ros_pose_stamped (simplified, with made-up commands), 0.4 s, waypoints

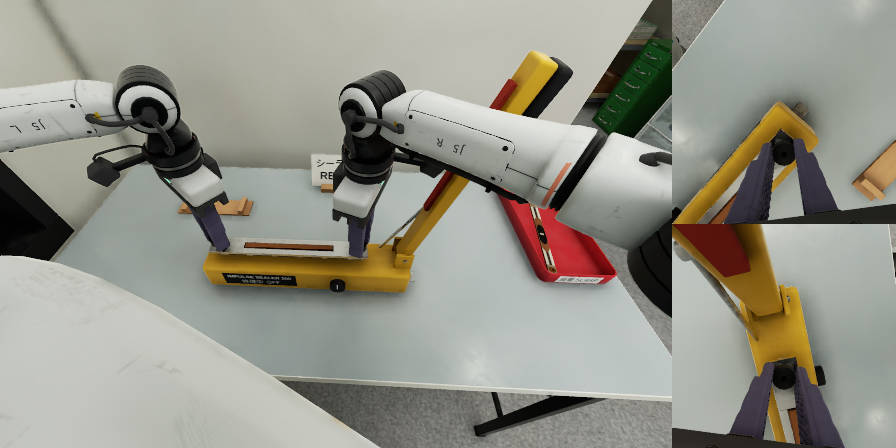R 440 155 108, 1 0 -100, -100 -8 -1, 24. L 325 392 107, 0 0 -100, 25 97 0, 24. Base. Head 29 48. Camera 139 38 522, 58 32 -75, 48 -88 0
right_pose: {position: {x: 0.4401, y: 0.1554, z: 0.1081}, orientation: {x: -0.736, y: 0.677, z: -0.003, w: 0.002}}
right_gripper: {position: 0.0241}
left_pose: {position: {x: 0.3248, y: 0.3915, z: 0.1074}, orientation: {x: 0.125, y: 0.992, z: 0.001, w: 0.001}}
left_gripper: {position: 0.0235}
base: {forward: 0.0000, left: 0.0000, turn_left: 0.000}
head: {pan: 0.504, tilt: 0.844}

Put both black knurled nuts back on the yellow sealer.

right_pose: {position: {x: 0.4396, y: 0.1549, z: 0.1068}, orientation: {x: -0.700, y: 0.715, z: -0.003, w: 0.002}}
right_gripper: {position: 0.0341}
left_pose: {position: {x: 0.3248, y: 0.3916, z: 0.1055}, orientation: {x: 0.177, y: 0.984, z: 0.001, w: 0.001}}
left_gripper: {position: 0.0345}
head: {pan: 0.503, tilt: 0.844}
